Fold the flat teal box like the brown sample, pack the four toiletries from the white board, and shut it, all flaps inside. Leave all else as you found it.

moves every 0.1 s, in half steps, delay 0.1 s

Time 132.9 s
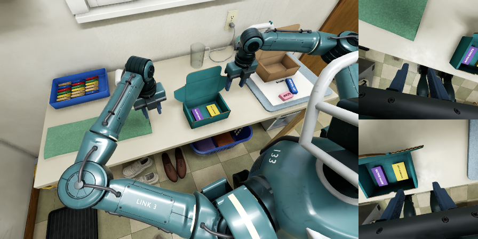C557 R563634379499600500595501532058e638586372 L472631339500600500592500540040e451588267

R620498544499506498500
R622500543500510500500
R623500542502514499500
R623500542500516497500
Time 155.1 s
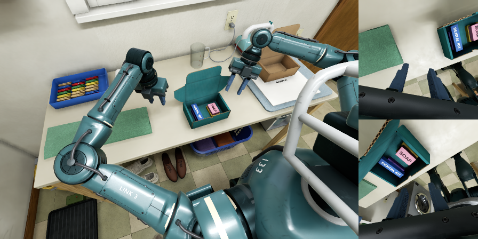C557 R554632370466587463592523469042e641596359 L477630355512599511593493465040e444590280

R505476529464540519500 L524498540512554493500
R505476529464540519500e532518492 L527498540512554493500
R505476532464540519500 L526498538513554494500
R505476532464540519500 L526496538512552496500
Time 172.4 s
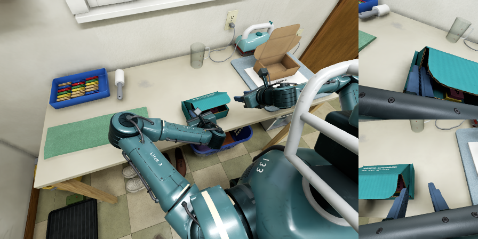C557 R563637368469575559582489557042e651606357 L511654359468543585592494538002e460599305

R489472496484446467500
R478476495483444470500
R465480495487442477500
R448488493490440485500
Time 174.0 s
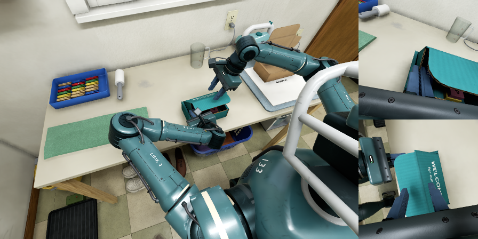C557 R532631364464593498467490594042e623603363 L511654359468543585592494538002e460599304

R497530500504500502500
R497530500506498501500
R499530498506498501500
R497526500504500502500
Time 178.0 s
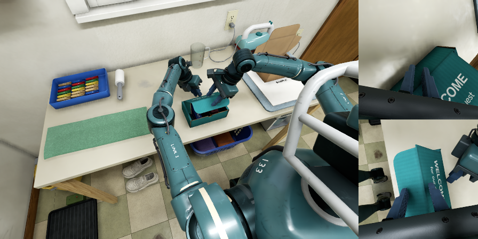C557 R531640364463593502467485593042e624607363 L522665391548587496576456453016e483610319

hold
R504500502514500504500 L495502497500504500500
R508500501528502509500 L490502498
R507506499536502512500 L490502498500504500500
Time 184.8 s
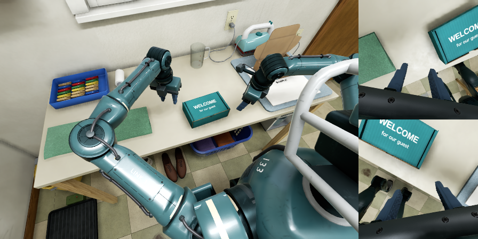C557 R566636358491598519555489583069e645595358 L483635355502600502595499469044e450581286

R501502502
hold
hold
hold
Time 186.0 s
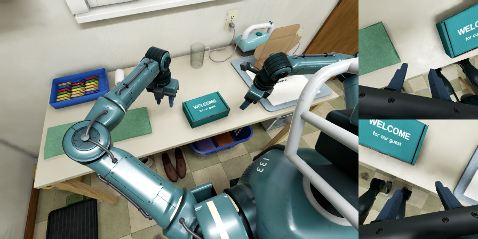C557 R567636358493598520557488582069e644595359 L483635354500600500595500470044e450581286

hold
hold
hold
hold
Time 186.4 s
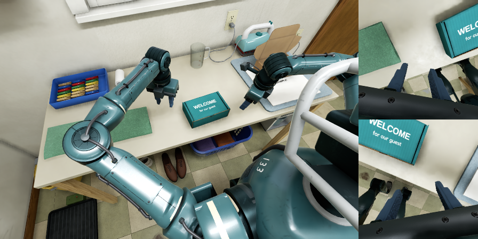C557 R567636358493598520557488582069e644595359 L483635354500600500595500470044e450581286

done
